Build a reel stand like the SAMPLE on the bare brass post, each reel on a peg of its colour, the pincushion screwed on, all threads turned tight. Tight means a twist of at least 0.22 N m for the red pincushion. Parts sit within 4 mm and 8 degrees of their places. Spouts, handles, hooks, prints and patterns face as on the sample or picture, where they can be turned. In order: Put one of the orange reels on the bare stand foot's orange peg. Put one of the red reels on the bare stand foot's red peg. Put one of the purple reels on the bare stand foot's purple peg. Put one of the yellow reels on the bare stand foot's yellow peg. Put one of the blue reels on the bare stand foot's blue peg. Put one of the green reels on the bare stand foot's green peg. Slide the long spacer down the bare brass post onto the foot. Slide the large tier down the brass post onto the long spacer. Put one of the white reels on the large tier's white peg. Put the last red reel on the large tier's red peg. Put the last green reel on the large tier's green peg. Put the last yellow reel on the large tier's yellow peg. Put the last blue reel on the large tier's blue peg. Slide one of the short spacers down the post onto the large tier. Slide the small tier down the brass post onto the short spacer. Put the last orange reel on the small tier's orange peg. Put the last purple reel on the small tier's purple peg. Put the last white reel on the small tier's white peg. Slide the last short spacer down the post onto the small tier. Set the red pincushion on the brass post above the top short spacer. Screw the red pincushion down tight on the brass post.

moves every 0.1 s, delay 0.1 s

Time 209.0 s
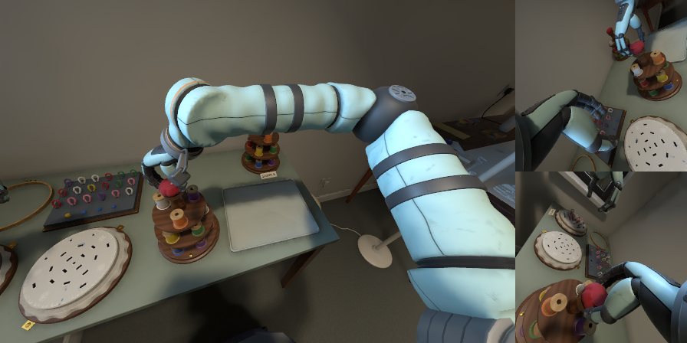C545 R461569306501600500406501535040t512512605i520564605m506565605e556523313 L404558280501600500474500404039t512487604i520435605m505435605e377521187 E480531

R501499499500548499500
R501499499501549500500t504525494m499487496
R501499499501548500500
R501499499500548499500
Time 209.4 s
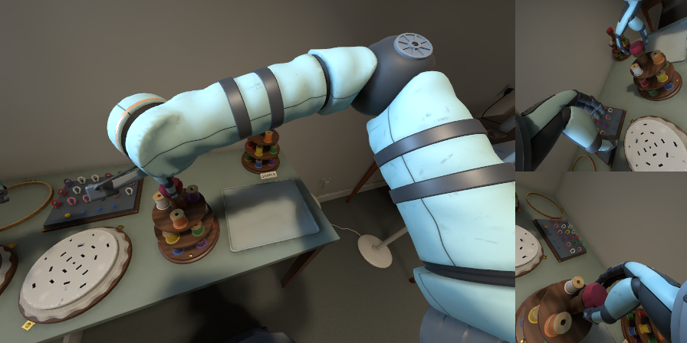C545 R461569306500600500462500593039t512512605i520564605m505565605e538504302 L404558280501600500474500404039t512487604i520435605m505435605e377521187 E480531

R501499499500547499500
R501498499501541499500
R501498499501532499500t502519497i499490499m500491498
R501498499500518500500t501507499i500497499m500497499
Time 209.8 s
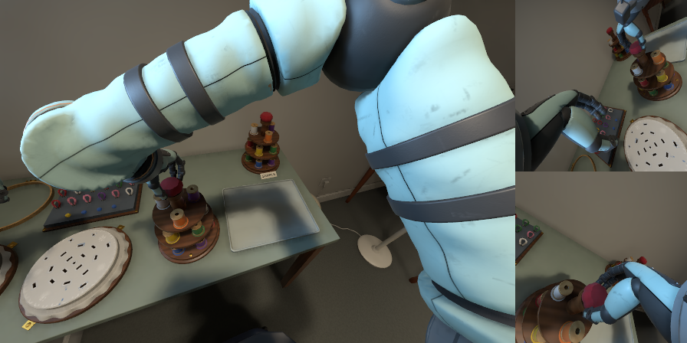C545 R461569306500600500521500598039t512512605i520564605m505564605e526497292 L404558280501600500474500404039t512487604i520435605m505435605e377521188 E480531

R501499499500505500500t500499500i500501500m500501500
R501499499500497500500t501499500i500501500m500501500
R501499498500492500500t501499500i500502500m500501500
R502500498500481500500t501498500i500502500m500502500
